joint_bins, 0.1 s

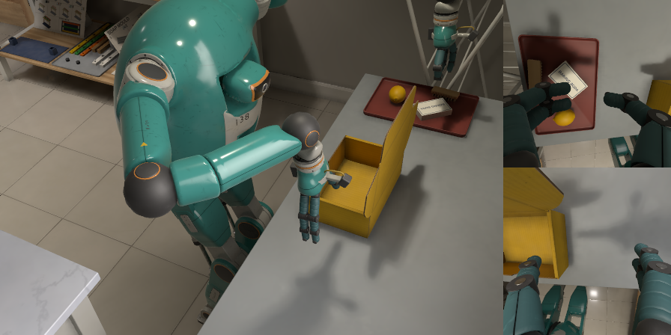R joints 80 74 -64 120 -92 77 -27, 435 -206 953, 14 13 -98, 2 -99 -13, 126, tips 0 -75 146, 12 74 147, -12 74 147. L joints 75 78 -59 84 -83 79 -68, 539 383 957, 14 -14 -98, -2 -99 14, 40, tips 0 29 129, 12 -28 131, -12 -28 131. Torso joints 470. Base. Camera 748 -956 1835, -40 62 -68, 88 48 -8

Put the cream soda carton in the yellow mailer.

128 128 128 128 128 128 128 255 128 128 128 128 128 128 128 128 128 128 128 128 129 128 128 128 81 128 128 128 128 128 128 128 128 128 128 128 128 128
